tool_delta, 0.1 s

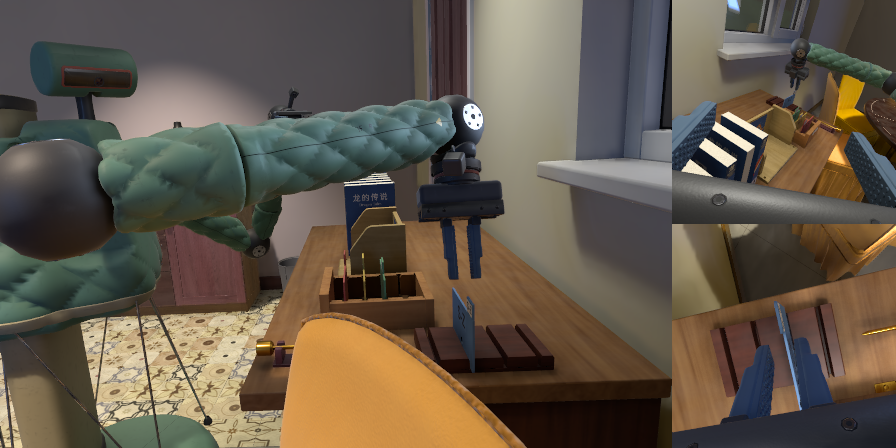R 165 203 593, -1 94 -33, -100 0 5, 19. L -90 -32 1354, 44 7 -90, -90 -3 -44, 110. Base. Camera 337, -1 21 98, 100 7 0

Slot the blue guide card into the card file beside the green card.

R499500503 L500500500500500500500 B500500500
